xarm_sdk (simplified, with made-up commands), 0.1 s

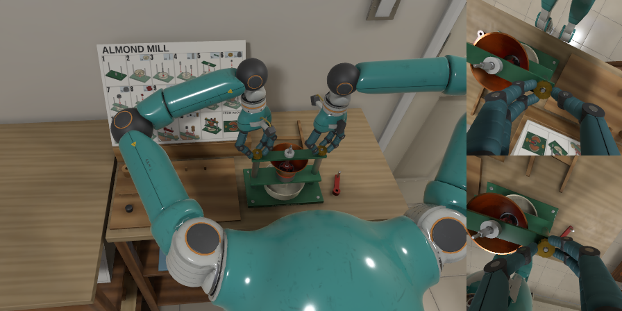R 406 -108 176, 0 0 -100, 38 -93 1, 17, tips 0 -18 145, 12 14 146, -12 20 146. L 408 72 177, -13 -9 -99, -37 93 -4, 18, tips 0 18 145, 12 -19 147, -12 -14 145. Base. Camera -191 207 890, 63 -8 -77, -9 -100 2
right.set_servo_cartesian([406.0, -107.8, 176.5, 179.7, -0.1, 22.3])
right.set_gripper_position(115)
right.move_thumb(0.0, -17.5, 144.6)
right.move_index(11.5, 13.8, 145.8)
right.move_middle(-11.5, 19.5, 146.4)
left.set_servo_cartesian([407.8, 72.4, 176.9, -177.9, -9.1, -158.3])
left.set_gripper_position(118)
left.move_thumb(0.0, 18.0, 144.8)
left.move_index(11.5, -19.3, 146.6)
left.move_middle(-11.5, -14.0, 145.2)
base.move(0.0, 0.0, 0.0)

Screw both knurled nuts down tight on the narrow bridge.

right.set_servo_cartesian([404.4, -109.4, 176.5, 179.7, 0.0, 22.1])
right.set_gripper_position(18)
right.move_thumb(0.0, 10.3, 130.5)
right.move_index(11.5, -3.8, 137.8)
right.move_middle(-11.5, -5.7, 135.4)
left.set_servo_cartesian([405.5, 70.4, 177.4, -177.9, -9.3, -159.0])
left.set_gripper_position(121)
left.move_thumb(0.0, 19.5, 144.9)
left.move_index(11.5, -20.9, 146.7)
left.move_middle(-11.5, -15.5, 145.2)
base.move(0.1, -0.1, 0.0)
